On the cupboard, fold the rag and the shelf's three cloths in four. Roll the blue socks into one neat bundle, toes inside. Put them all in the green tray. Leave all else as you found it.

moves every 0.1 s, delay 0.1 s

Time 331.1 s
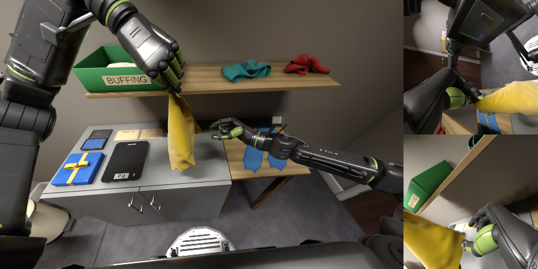C548 R510589337402517492492500600019t515523625i515571626m506543574r490540567l478539560e621574274 L482542322538589526443500582000t506453624i519459622m506453563r490457556l478458551e407545301

R482497498500500504500e488520506
R479497498
R479498498500500502500
R483499497500501502500
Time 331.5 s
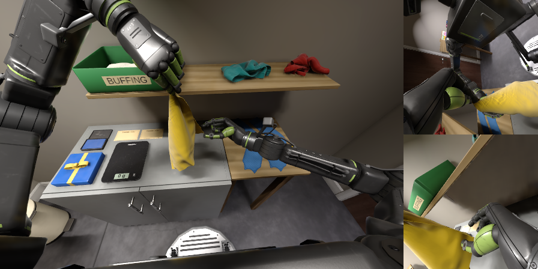C548 R504588337401511491491500600019t515523625i515571626m506543574r490540567l478539560e616581277 L482542322538589526443500582000t506453624i519459622m506453563r490457556l478458551e407545301

R488499498500501501500
R494498498
R498499498
hold
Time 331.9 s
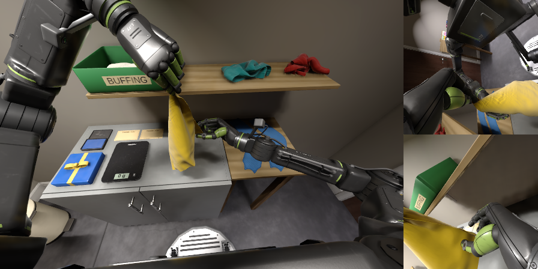C548 R497588337401509492492500600019t515523625i515571626m506543574r490540567l478539560e613586280 L482542322538589526443500582000t506453624i519459622m506453563r490457556l478458551e407545301

hold
hold
hold
hold
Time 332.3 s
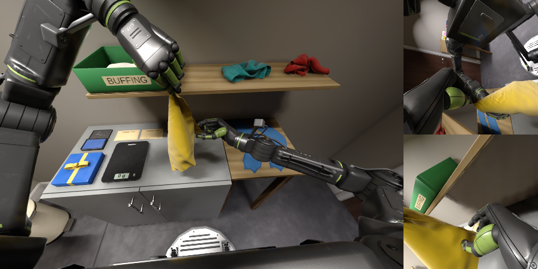C548 R497588337401509492492500600019t515523625i515571626m506543574r490540567l478539560e613586280 L482542322538589526443500582000t506453624i519459622m506453563r490457556l478458551e407545301

hold
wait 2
Rt500507500i500494500
hold
Rt500506500i500494500
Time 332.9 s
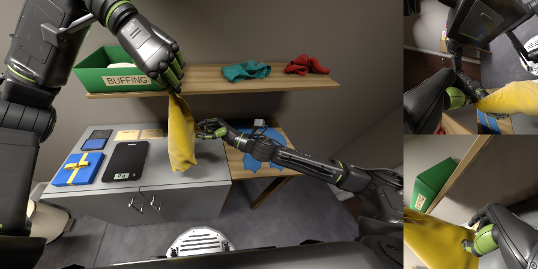C548 R497588336401509492492500600019t515523625i515571626m506543574r490540567l478539560e613586280 L482542322538589526443500582000t506453624i519459622m506453563r490457556l478458551e407545301

Rt500505500i500494500
Rt500505500i500494500
Rt500505500i501493500
Rt500505500i501493500
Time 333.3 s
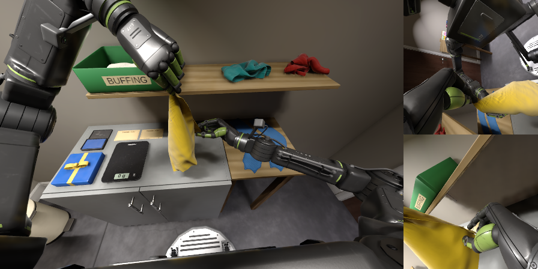C548 R497588337401509492492500600005t515532625i515561626m506543574r490540567l478539560e613586280 L482542322538589526443500582000t506453624i519459622m506453563r490457556l478458551e407545301

Rt500505500i501493500
Rt500505499i501493499
Rt500506499i501493498
Rt500505500i501494498
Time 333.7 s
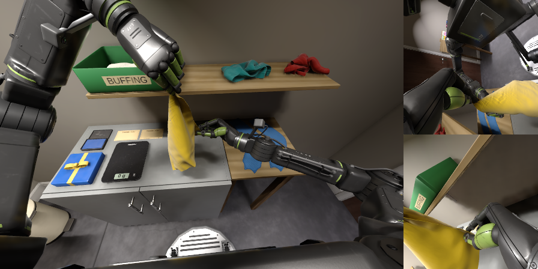C548 R497588337401509492492500600000t515538625i517553626m506543574r490540567l478539560e613586280 L482542322538589526443500582000t506453624i519459622m506453563r490457556l478458551e407545301

hold
Rt500504499r500500499l500500499
Rt501509497i502490497m500500498r500501498l500500498
Rt501514495i502486495m500500497r500500497l501500497
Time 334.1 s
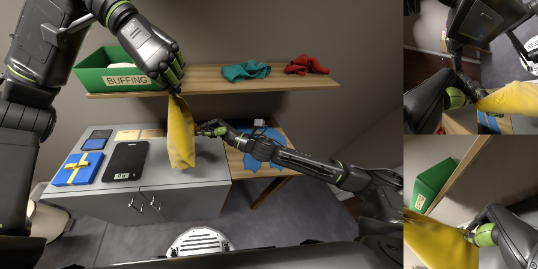C548 R497588337401509492492500600000t515538626i517553626m506543574r490540566l478539560e613586280 L482542322538589526443500582000t506453624i519459622m506453563r490457556l478458551e407545301

Ri502486495m500500497r500500497
Rt501515495m500500497r500500497l501501497
Rm500500497r500500497
Ri502486495m500500497r500500497l500500498
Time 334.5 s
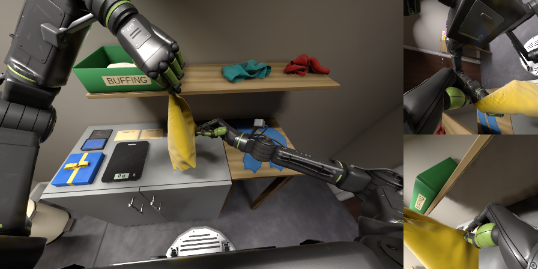C548 R497588337401509492492500600000t515538625i517551626m506543571r490540563l479539557e613586280 L482542322538589526443500582000t506453624i519459622m506453563r490457556l478458551e407545301

Rm500500497r500500497l500500498
Rm500500497l500500498
Rm500500497r500501497l500501498
Rm500500497l500501498
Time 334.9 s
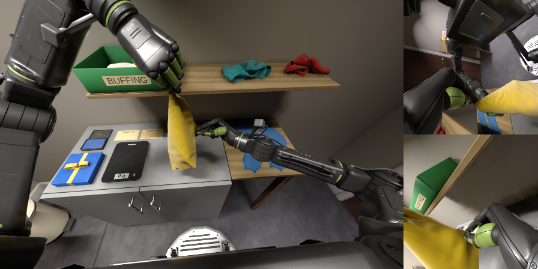C548 R497588337401509492492500600000t515538625i517551625m506544566r490540559l479540553e613586280 L482542322538589526443500582000t506453624i519459622m506453563r490457556l478458551e407545301

Rm500501498
Rr499501499l500501499
R501498499m500501499 L498500499500499499500
R502498499501500498500r499501499 L497501499500497498500
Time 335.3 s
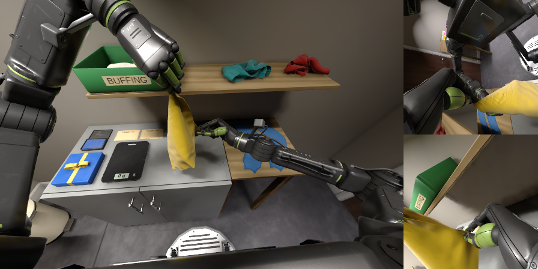C548 R497588337401509492492500600000t515538625i517551625m506544563r490542557l478542551e613586280 L482542322538589526443500582000t506453624i519459622m506453563r490457556l478458551e407545301

R504498498501500495500r500502499 L494502499499494497500
R506497497501500494500 L492503499498491497500e484506491
R508496497501500492500 L490505499497488496500e479507487
R509496497501500491500 L489506499497487495500e480511487
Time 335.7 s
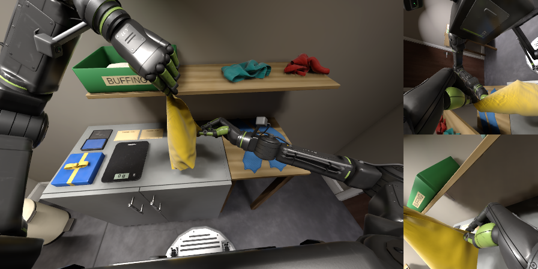C548 R499588336401515492492499600000t515538625i517551625m506545563r490543556l478542551e615581280 L480543322539588528436504577000t506453624i519459622m506453563r490457556l478458551e403547299

R509496497501500491500 L489506499497487495500e482512487
R509495497501500492500 L490506499497487495500
R508495497502500492500 L491506499497488495500
R507496497501500492500 L492506500497489496500
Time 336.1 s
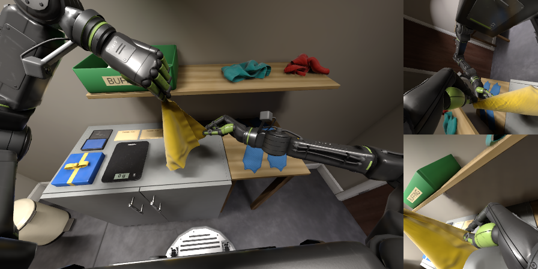C548 R504587335404528493492499600000t515538625i517551625m506545563r490543556l478542551e619568281 L476546322539586532422512562000t506453624i519459622m506453563r490457556l478458551e394552293

R506495497501500493500 L493506500498489496500
R506494497501500493500 L494507499498489496500
R505494497501500493500 L494507499498490496500
R505494497502500493500 L494508500498490496500
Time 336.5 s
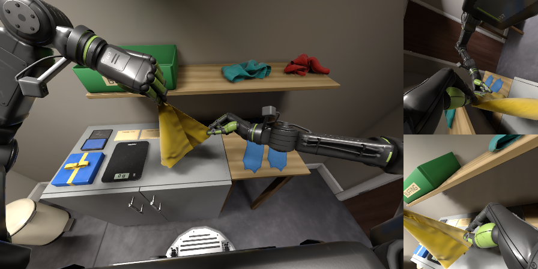C548 R507585334408540494493498600000t515538625i517551625m506545563r490543556l478542551e621559281 L473550323538585536413520545000t506453623i519459622m506453563r490457556l478458551e387556287

R505494497501500493500 L494508500498489496500
R505493497501500493500 L494508499497489496500
R504492497501500493500 L494508499497490496500
R504493498501500492500 L495508500498490496500
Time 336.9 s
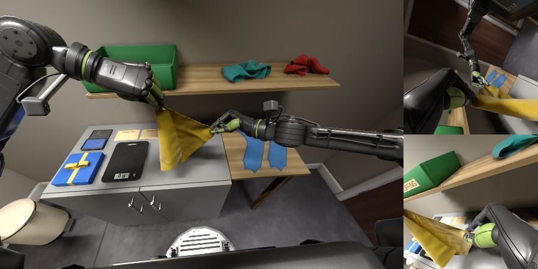C548 R510583333413549495492497600000t515538625i517551625m506545563r490543556l478542551e622551280 L470554323537585538408527529000t506453623i519459622m506453563r490457556l478458551e382560281

R504493497501500493500 L495508500498489496500
R504493497501500493500 L495508500498489496500e489500483
R504493497501500493500 L496508499498490496500
R503493497502500493500 L496508499498490496500
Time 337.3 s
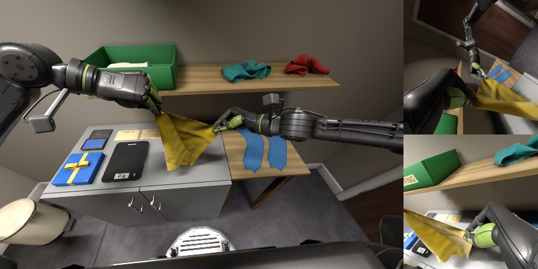C548 R512581333418557495492497600000t515538625i517551625m506545563r490543556l478542551e622545279 L469558324536584541407532515000t506453623i519459622m506453563r490457556l478458551e377561274

R503493497502500493500 L496509500497489496500
R503492497501500493500 L496509500498489496500
R502491497501500492500e496483501 L497510500498489496500
R502491497501500492500 L497511500497488496500
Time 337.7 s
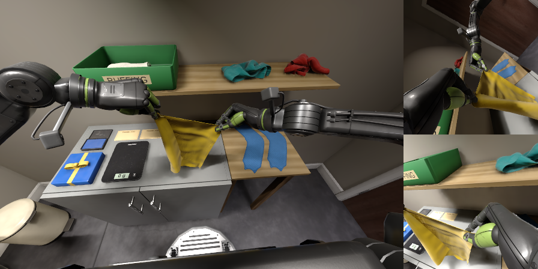C548 R513578332425566497492496600000t515538625i517551625m506545563r490543556l478542551e621541279 L467562324534584543408538498000t506453623i519459622m506453563r490457556l478458551e374562267

R502491496501500492500 L497512500497487496500
R502490496501500491500 L497512500497486495500
R502490497502500491500 L498511500497487495500
R501491497502500492500 L498511500498488496500
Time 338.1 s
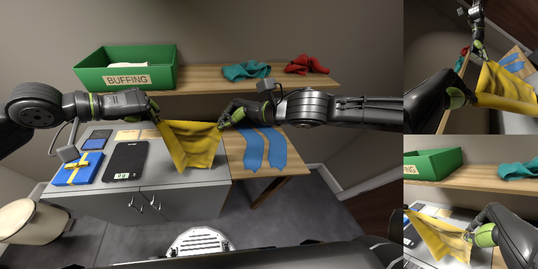C548 R515574331435576498492495600000t515538625i517551625m506545563r490543556l478542551e620534279 L465568325530584546414544476000t506452623i519459622m506453563r490457556l478458551e371562261

R501493497501500494500 L498509500498490497500
R501495498501500495500 L499505500499494498500
R501496499 L500502500500497499500
hold
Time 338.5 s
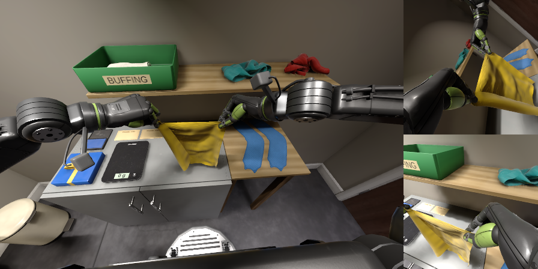C548 R515572330442582499491494599000t515538625i517551625m506545563r490543556l478542551e618529280 L465571325528584547419547465000t506452623i519460622m506453563r490457556l478458551e370563258

L500499498500499500500
R501499498
L499499499500500500500
hold
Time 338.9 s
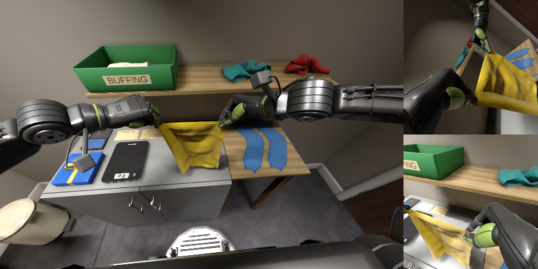C548 R515572330442582499491494599000t515538625i517551625m506545563r490543556l478542551e618529280 L465572325528583548420547464000t506452623i519460622m506453563r490457556l478458551e370563258

hold
L500499499
hold
hold
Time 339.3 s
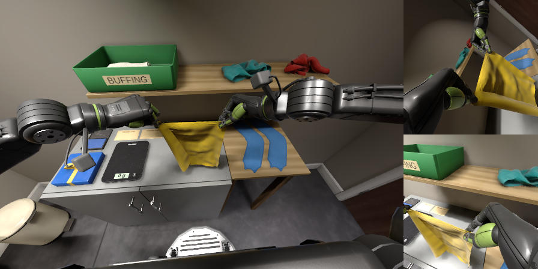C548 R515572330442582499491494599000t515538625i517551625m506545563r490543556l478542551e618529280 L465572325528584547420547464000t506452623i519460622m506453563r490457556l478458551e370563258

hold
hold
hold
hold
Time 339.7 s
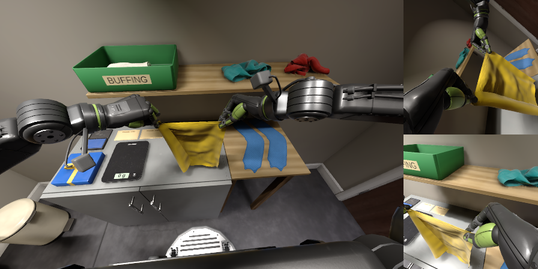C548 R515572330442582499491494599000t515538625i517551625m506545563r490543556l478542551e618529280 L465572325528584547420547464000t506452623i519460622m506453563r490457556l478458551e370563258

hold
hold
hold
R500497499500500498500 L501501499499499500500
R499494499500501497500 L501503499497499500500
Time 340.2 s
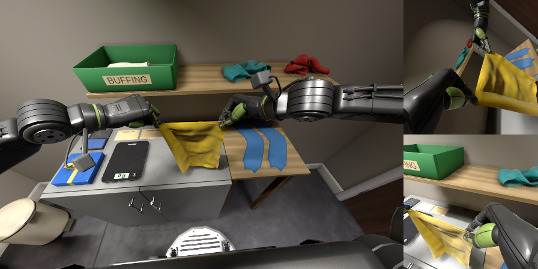C548 R515572330442582499491494599000t515538625i517551625m506545563r490543556l478542551e618529280 L465572325528584547420547464000t506452623i519460622m506453563r490457556l478458551e370563258

R497491499501501494500 L503505500495498499500
R495488499502501491500 L504506500494497499500
R494485498502501489500 L505509500492496499500
R493483498502500488500 L506510501490495499500
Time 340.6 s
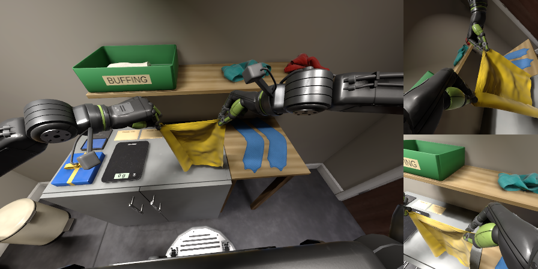C548 R514569330450586501492494600000t515538625i517551625m506545563r490543556l478542551e614524282 L466574326527586542421545458000t506452623i519460622m506453563r490457556l478458551e371564260

R493482498503501487500e476469505 L507511501489495499500
R492481499503501485500 L508511501489495498500
R492481499503501485500 L508511500489495498500
R492482498503501486500 L508510501489494498500
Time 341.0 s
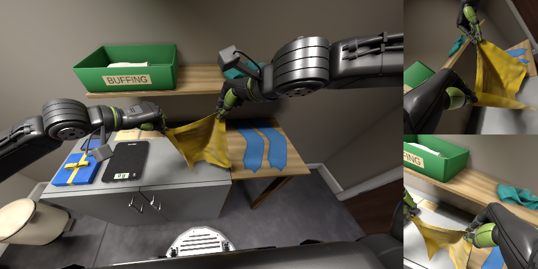C548 R512561330468595505492492599000t515538625i517551625m506545563r490543556l478542551e604511285 L469580326527592530426539446000t506452623i519460622m506453563r490457556l478458551e374567266

R492484497503501486500 L508508502489494498500
R493486498502502487500 L509506501490495498500e508500513
R493488499502502488500 L509504500490495497500
R493489498503501488500 L509503501491494496500
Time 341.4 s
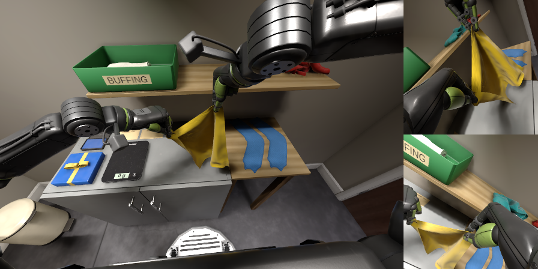C548 R509555329489599509493490599000t514538625i517551625m506545563r490543556l478542551e592500286 L472584326528595516432531434000t506452623i519460622m506453563r490457556l478458551e377568271

R493489498503501488500 L510503501490493495500
R493489498503502488500e473483496 L511503501490493494500
R493489498503502488500e472484495 L511503501490493493500
R493490498503501488500e473487496 L512502501490493492500
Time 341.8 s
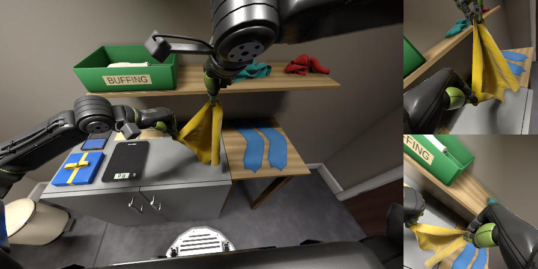C548 R507550329508599513493488599000t514538625i517551625m506545563r490543556l478542551e580492285 L477586327534594504441525423000t506452623i519460621m506453563r490457556l478458551e381570276

R493491499503501489500 L512502501490492491500
R494491499503502489500 L511502501491492491500
R495493499503502489500 L509502500492492492500
R495494498503501490500e478497502 L508502500492493492500
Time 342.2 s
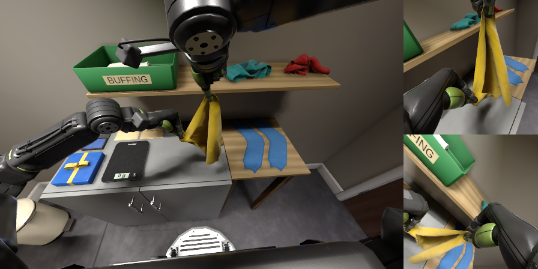C548 R504546329525595516493485599000t514538625i517551625m506545563r490543556l478542551e568487283 L482587327546589495454519413000t506452623i519460621m506453563r490457556l478458551e383573278

R497495498502501491500e482502507 L506502500493494492500
R498497499502502491500e483502506 L504502500494494493500t509489497
R499499499502502491500 L502501499495495494500t509494498i499499500m501501501r500501502l500501501
R500499499501501491500 L500501498496496494500t509501500i499493502m501503505r500501504l501501503
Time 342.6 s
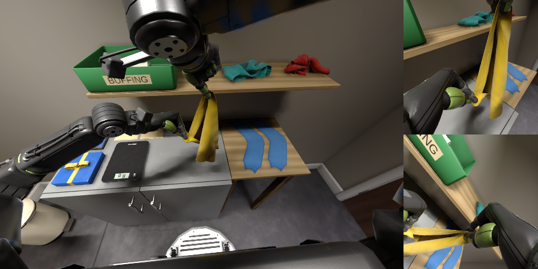C548 R503544329538591518492483598000t514538625i517551625m506545563r490543556l478542551e560487285 L484588327556583491464514408000t506452623i519460621m506453563r490457556l478458551e384577277

R500499499501501491500 L499501499497496495500t507516502i497477505m500503510r500503507l501503506
R500500499501501491500 L500501499497496495500t509511502i497481505m500501507r500502507l501502507
R501500499501501492500 L500500499497496495500t509522502i495470505m500500502r500501505
R501500499501502492500 L499501499498496495500t513518502i495475504m500500504l500500502
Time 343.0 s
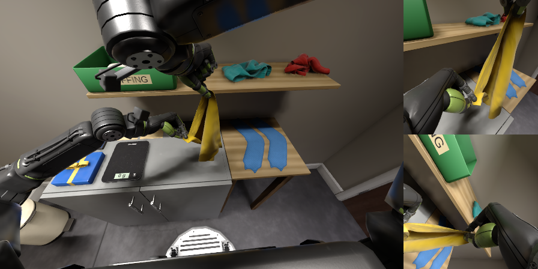C548 R502544329552583519492483598000t514538625i517551625m506545563r490543556l478542551e553486285 L485589327564576490472511405000t506456622i518455621m506456571r490460563l479461557e383579275

R501499499501502493500 L499501499498497496500t513523501i496471502m500501504r500500502l500500501
R500500499500501495500 L499500499498497495500t502507500i500493500m500500502r500500501
R501499499500500496500 L499501499498496494500t497504501m500500501
R501499499500500497500 L498502498497496494500t496499501i501504500
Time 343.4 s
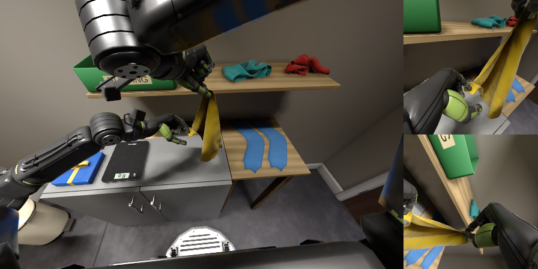C548 R502544329561577518493483598000t514538625i517551625m506545563r490543556l478542551e547486284 L484589327570571491478510403023t519479624i514424625m506457574r490460566l479461559e382580272

L496503498497495493500i500503500
L493505498498494492500
L489507497498494490500i500501500
L485510496497493488500
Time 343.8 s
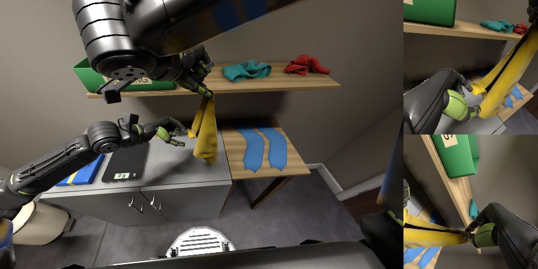C548 R502544329563575518492483598000t514538625i517551625m506545563r490543556l478542551e546487284 L482590327578562494486507401020t515478625i515428625m506457574r490460566l479461560e380583266

L482512496497492487500
L481513496497492487500
L481513495498493487500
L481513495498493488500
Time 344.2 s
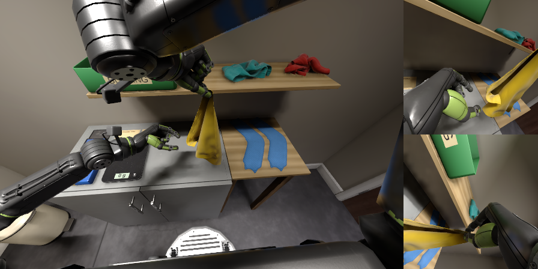C548 R502544329563575518492483598000t514538625i517551625m506545563r490543556l478542551e546487284 L474595326589546501499504400020t515478625i515428625m506457575r490460566l479461560e375584252

L483511496498493490500
L486510496498495491500
L490507497499496493500
L494504498499497496500
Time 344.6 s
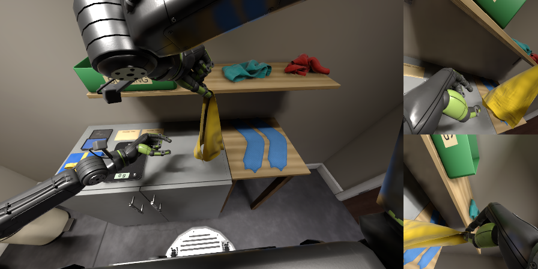C548 R503544329563575518492483598000t514538625i517551625m506545563r490543556l478542551e546487285 L468599325594533508508501400020t515478625i515428625m506457575r490460566l479461560e372583242

hold
hold
hold
L501499499
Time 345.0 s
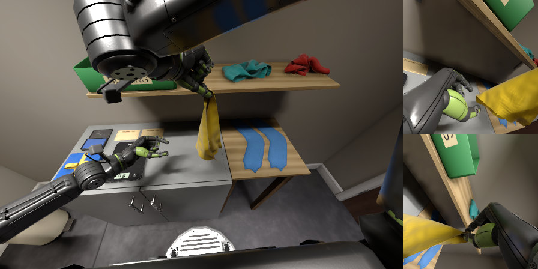C548 R503544329563575518492483598000t514538625i517551625m506545563r490543556l478542551e546487285 L465601325595528511511499401020t515478625i515428625m506457575r490460566l479461560e372583240

hold
R503499499
hold
hold
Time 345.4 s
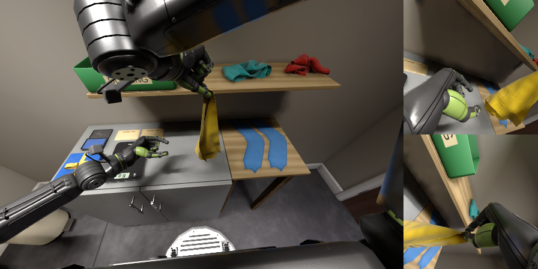C548 R503544329563575518492483598000t514538625i517551625m506545563r490543556l478542551e547487285 L465601325595528511511499401020t515478625i515428625m506457575r490460566l479461560e372583240

hold
hold
hold
hold
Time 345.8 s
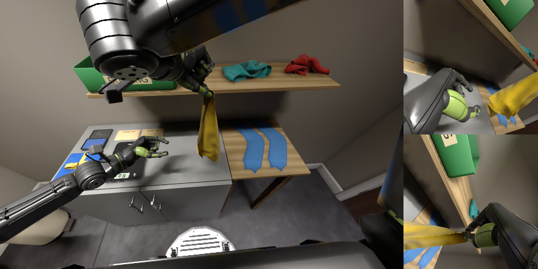C548 R503544329563575518492483598000t514538625i517551625m506545563r490543556l478542551e547487285 L465601325595528511511499401020t515478625i515428625m506457575r490460566l479461560e372583240

hold
hold
hold
hold
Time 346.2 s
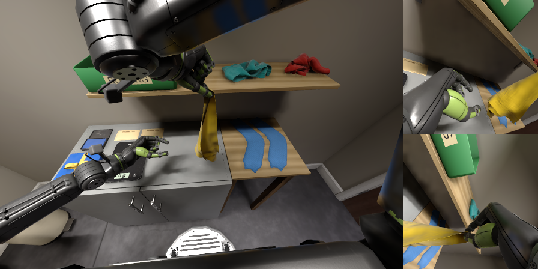C548 R503544329563575518492483598000t514538625i517551625m506545563r490543556l478542551e547487285 L465601325595528511511499401020t515478625i515428625m506457575r490460566l479461560e372583240

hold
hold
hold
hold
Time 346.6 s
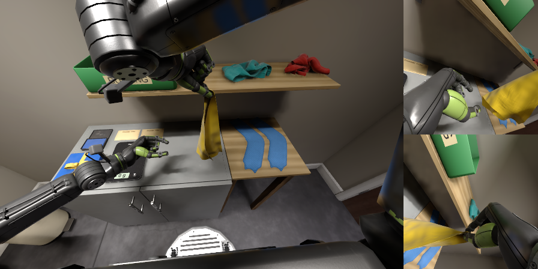C548 R503544329563575518492483598000t514538625i517551625m506545563r490543556l478542551e547487285 L465601325595528511511499401020t515478625i515428625m506457575r490460566l479461560e372583240

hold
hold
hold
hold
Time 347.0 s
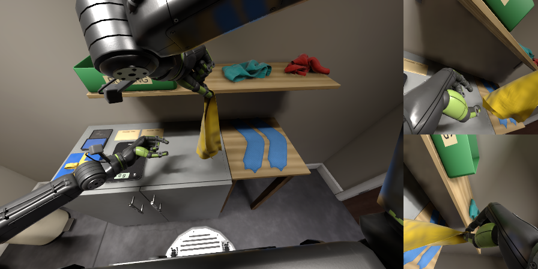C548 R503544329563575518492483598000t514538625i517551625m506545563r490543556l478542551e547487285 L465601325595528511511499401020t515478625i515428625m506457575r490460566l479461560e372583240

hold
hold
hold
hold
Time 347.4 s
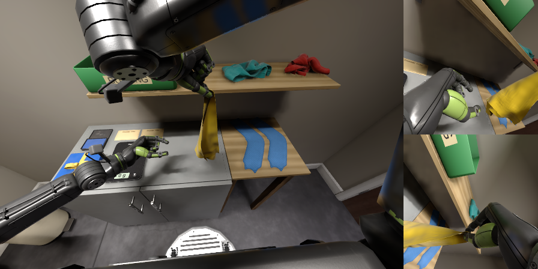C548 R503544329563575518492483598000t514538625i517551625m506545563r490543556l478542551e547487285 L465601325595528511511499401020t515478625i515428625m506457575r490460566l479461560e372583240

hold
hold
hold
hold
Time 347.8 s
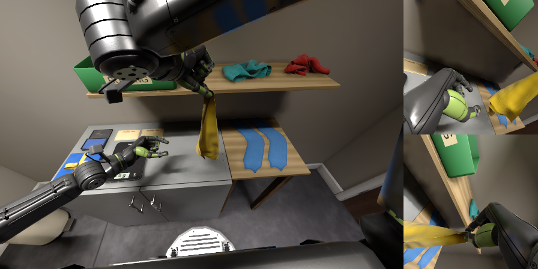C548 R503544329563575518492483598000t514538625i517551625m506545563r490543556l478542551e547487285 L465601325595528511511499401020t515478625i515428625m506457575r490460566l479461560e372583240

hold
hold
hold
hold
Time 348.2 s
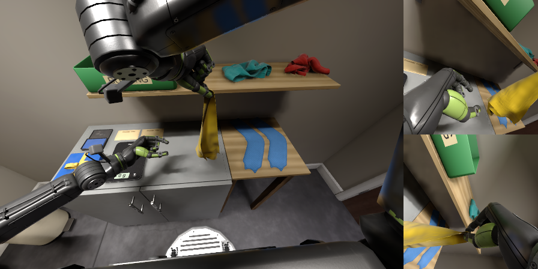C548 R503544329563575518492483598000t514538625i517551625m506545563r490543556l478542551e547487285 L465601325595528511511499401020t515478625i515428625m506457575r490460566l479461560e372583240

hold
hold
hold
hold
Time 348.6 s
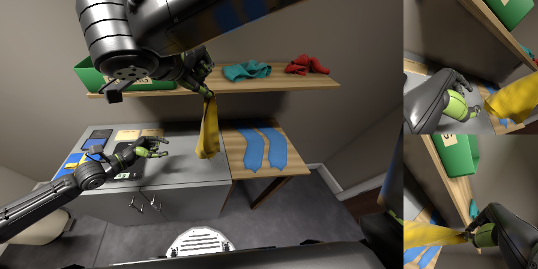C548 R503544329563575518492483598000t514538625i517551625m506545563r490543556l478542551e547487285 L465601325595528511511499401020t515478625i515428625m506457575r490460566l479461560e372583240

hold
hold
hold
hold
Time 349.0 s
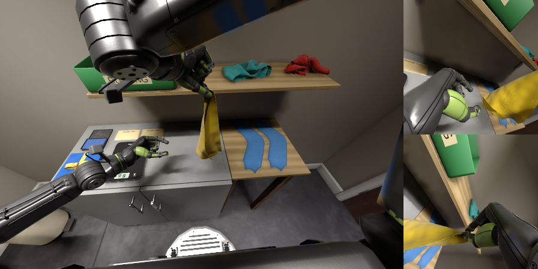C548 R503544329563575518492483598000t514538625i517551625m506545563r490543556l478542551e547487285 L465601325595528511511499401020t515478625i515428625m506457575r490460566l479461560e372583240

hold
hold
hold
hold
